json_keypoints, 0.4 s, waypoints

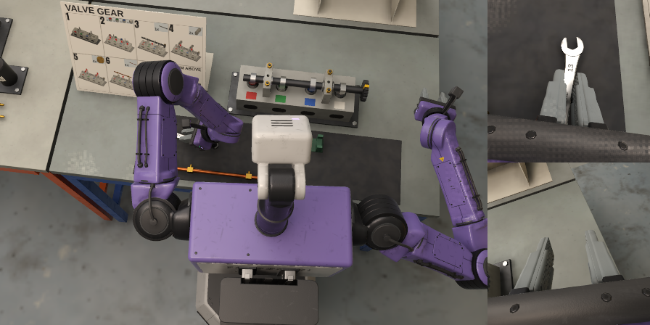R 475 -464 186, 79 -21 -58, -26 -97 0, 40. L 392 246 21, 16 65 -75, 97 -23 0, 13. Base. Camera -152 51 1448, 31 1 -95, 3 -100 0
{"right": {"points": [379.8, -438.7, 254.6, 482.3, -435.0, 185.5, 466.8, -493.0, 185.5]}, "left": {"points": [373.4, 168.6, 110.5, 408.2, 242.4, 21.0, 376.1, 250.0, 20.8]}, "base": [0.0, 0.0, 0.000]}

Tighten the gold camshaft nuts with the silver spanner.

{"right": {"points": [379.3, -431.7, 252.7, 480.9, -426.5, 182.3, 466.6, -484.8, 183.0]}, "left": {"points": [372.9, 169.2, 108.1, 401.9, 244.3, 18.5, 382.4, 249.0, 18.4]}}
